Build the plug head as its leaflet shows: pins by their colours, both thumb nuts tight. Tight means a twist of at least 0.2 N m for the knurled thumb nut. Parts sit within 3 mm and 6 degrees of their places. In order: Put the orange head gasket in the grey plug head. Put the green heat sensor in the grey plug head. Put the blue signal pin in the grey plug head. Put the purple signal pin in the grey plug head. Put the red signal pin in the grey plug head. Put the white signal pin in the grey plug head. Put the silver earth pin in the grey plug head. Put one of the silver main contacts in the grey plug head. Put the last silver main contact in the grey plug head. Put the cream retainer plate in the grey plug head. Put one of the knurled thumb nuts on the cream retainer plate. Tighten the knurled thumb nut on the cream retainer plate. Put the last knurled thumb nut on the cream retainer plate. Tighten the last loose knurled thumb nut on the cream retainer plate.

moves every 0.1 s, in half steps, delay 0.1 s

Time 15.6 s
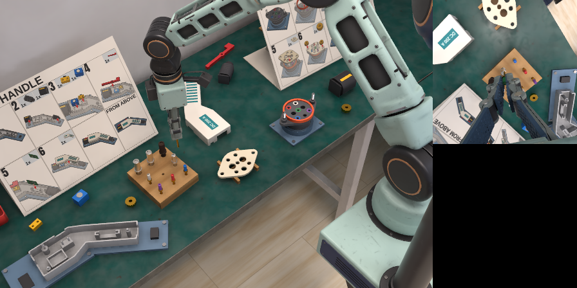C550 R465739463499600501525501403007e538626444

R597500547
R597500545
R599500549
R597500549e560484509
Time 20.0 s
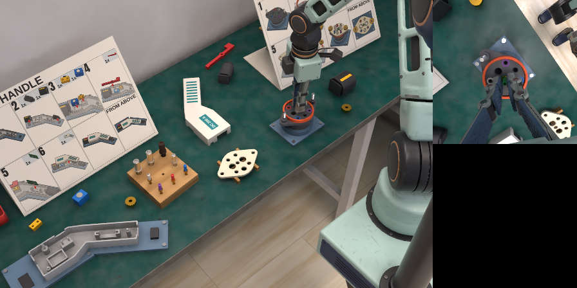C550 R542759501500600500525500403012e581623457

R496452496
R472448480e500474472
R444460467500500500505
R423478459
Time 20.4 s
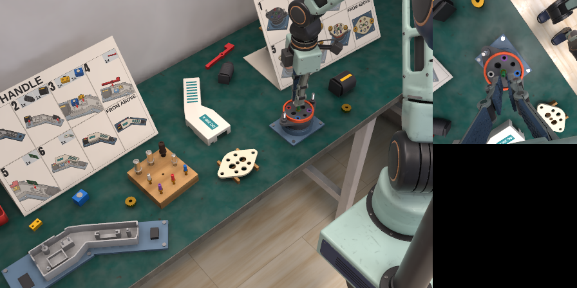C550 R540751499500600501524501403012e582619452

R413492453500500500503
R413500449
R415502447
R415502447
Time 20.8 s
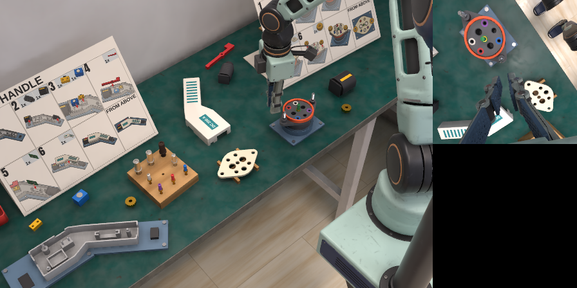C550 R522748489500600501525501403015e572617449

R413502447
R413502447
R413502449500500500503
R411502449
